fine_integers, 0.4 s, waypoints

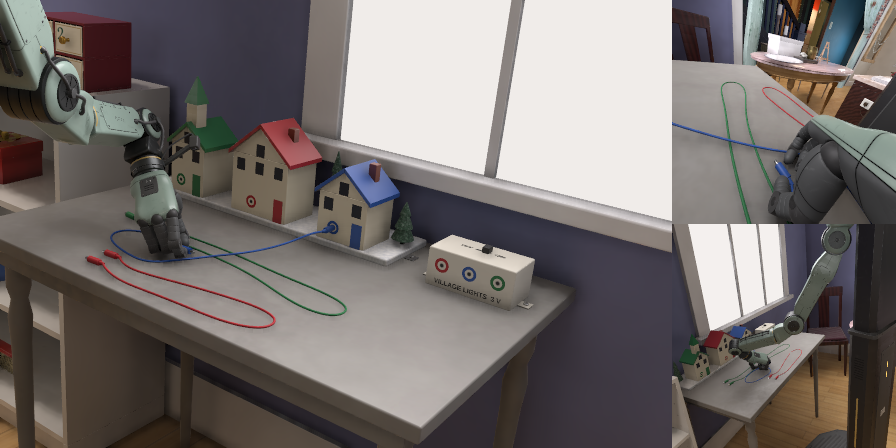R 503 164 779, 32 -20 -93, -53 -85 0, 11, tips 23 35 129, 23 77 130, 8 52 90, -13 49 79. Base. Camera -141 -1081 1347, 59 73 -33, 79 -60 9
50345,16385,77899,28702,-8233,5613,1058,2267,3517,12855,2333,7737,13040,823,5233,8960,-1340,4858,7949,0,0,0

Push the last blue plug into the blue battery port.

49980,16210,77389,28714,-8227,5611,987,2154,3578,12921,2352,7646,13088,822,5240,8978,-1339,4865,7929,-4,0,1
